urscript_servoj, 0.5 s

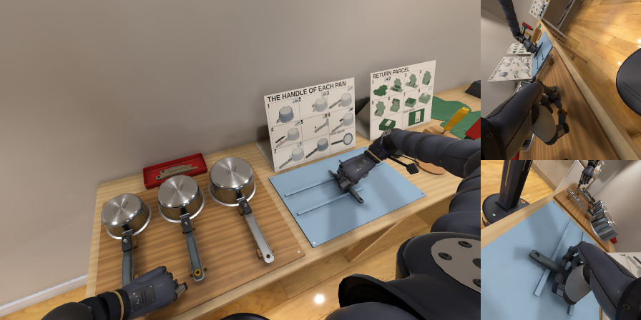R joints 60 76 -93 54 141 -79 -131, 385 -568 795, 6 3 -100, -1 100 3, 5, tips 19 32 106, 19 60 108, 7 43 69, -10 40 61, -21 41 55. L joints 7 53 -49 139 43 -53 -32, 295 88 821, 31 -6 -95, 1 100 -6, 5, tips 17 -32 107, 18 -59 108, 7 -45 63, -10 -43 56, -22 -42 51. Torso joints 689. Base. Head -23 46. Camera 125 -32 1402, 64 -27 -72, -39 -92 0
servoj([1.0479, 1.3282, -1.6290, 0.9377, 2.4550, -1.3828, -2.2896]) # right
rq_move(242) # right
set_thumb([0.019, 0.032, 0.106]) # right
set_index([0.019, 0.060, 0.108]) # right
set_middle([0.007, 0.043, 0.069]) # right
set_ring([-0.010, 0.040, 0.061]) # right
set_little([-0.021, 0.041, 0.055]) # right
servoj([0.1306, 0.9323, -0.8521, 2.4345, 0.7505, -0.9239, -0.5640]) # left
rq_move(242) # left
set_thumb([0.017, -0.032, 0.107]) # left
set_index([0.018, -0.059, 0.108]) # left
set_middle([0.007, -0.045, 0.063]) # left
set_ring([-0.010, -0.043, 0.056]) # left
set_little([-0.022, -0.042, 0.051]) # left
set_torso([0.689])
set_base([0.000, 0.000, 0.0000])
set_head([-0.4003, 0.7986])

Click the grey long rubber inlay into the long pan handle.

servoj([1.0633, 1.3455, -1.6203, 0.9597, 2.4400, -1.3924, -2.2706]) # right
rq_move(255) # right
set_thumb([0.019, 0.039, 0.102]) # right
set_index([0.020, 0.051, 0.103]) # right
set_middle([0.007, 0.044, 0.064]) # right
set_ring([-0.010, 0.041, 0.057]) # right
set_little([-0.021, 0.041, 0.053]) # right
rq_move(255) # left
set_thumb([0.018, -0.037, 0.104]) # left
set_index([0.019, -0.053, 0.105]) # left
set_ring([-0.010, -0.042, 0.056]) # left
set_little([-0.021, -0.042, 0.051]) # left
set_head([-0.4019, 0.7980])
